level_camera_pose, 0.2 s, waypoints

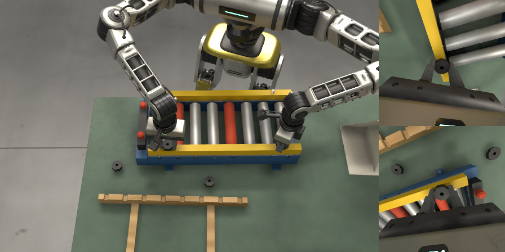R -78 1088 629, 0 100 0, -99 0 11, 32. L 281 1086 631, -1 100 1, 46 0 89, 32. Base. Camera 1204, -1 84 54, 100 1 0
R480772407500600500401500511032 L570772408499600501546500589032 B500500500

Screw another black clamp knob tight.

R480772407499600500417500556000 L570771408499600500582501557000
